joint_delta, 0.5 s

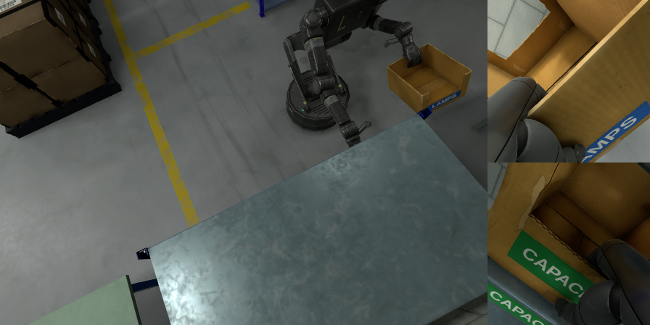R joints 69 14 -4 36 26 -52 -18, 774 -311 823, 21 6 -98, 97 9 22, 0, tips 15 37 123, 21 51 126, 5 51 122, -12 49 121, -28 88 110. L joints -16 13 15 138 17 -61 -21, 376 318 760, 35 27 -90, -92 28 -27, 0, tips 16 -27 123, 21 -42 123, 5 -40 120, -12 -47 122, -28 -65 109. Torso joints 217. Base. Camera 970 -923 2123, -35 5 -94, 43 90 -12

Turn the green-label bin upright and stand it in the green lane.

R498498501488502511494500t501529486i498479489m499493496r501497498l500501500 L522497576508653547583500t499476492i498509495m502512490r500500500l500500500 B500500500
